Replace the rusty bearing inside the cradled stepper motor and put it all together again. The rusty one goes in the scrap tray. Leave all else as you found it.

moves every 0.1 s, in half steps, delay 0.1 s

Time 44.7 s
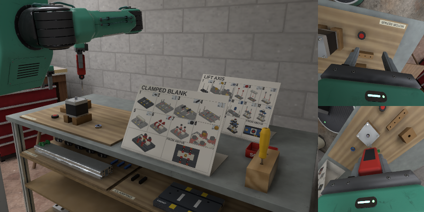C516 R396546592500600501463499593042e470489534 L339577606500600500417500555064e251499581

hold
hold
hold
hold
hold
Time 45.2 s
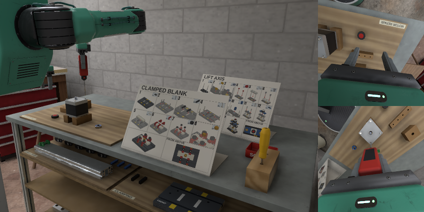C516 R397547591501600500463500593042e471489534 L338578607500600500416501555064e251499581

R503496495
R503496495
hold
hold
hold
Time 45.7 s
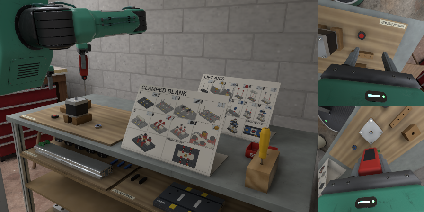C516 R397547591501600500463500593042e472489534 L338578607500600500417500555064e251499581

hold
R499508496
R497518497500498500500
R499526496
R500524498
R501520496
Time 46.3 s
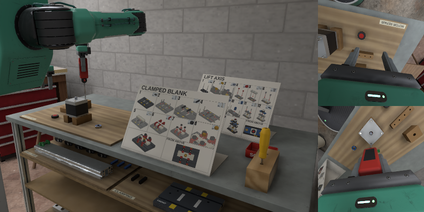C516 R397551591501600500462500592042e471492534 L338578607500600500417500555064e251499581

R501516496
hold
R502518498
hold
hold
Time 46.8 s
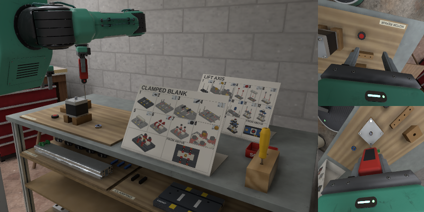C516 R397551591501600500462500593042e471492534 L338578606500600500417500555064e251499581

hold
hold
hold
hold
hold
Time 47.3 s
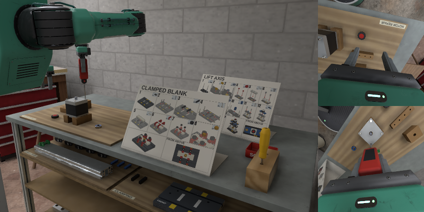C516 R397551591501600500462500593042e471492534 L338578606500600500417500555064e251500581

hold
hold
hold
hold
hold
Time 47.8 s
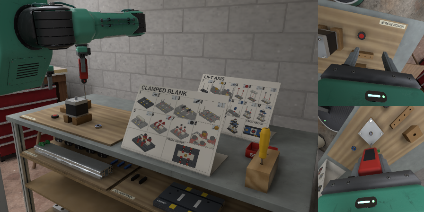C516 R397551591501600501462500593042e471492534 L338578606500600500417500555064e251500581

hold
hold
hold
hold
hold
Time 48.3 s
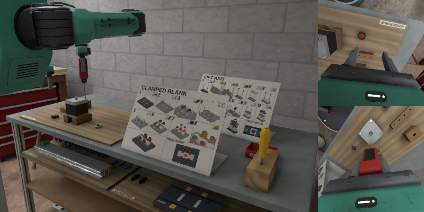C516 R397551591501600501462500593042e471492534 L338578606500600500417500555064e251500581

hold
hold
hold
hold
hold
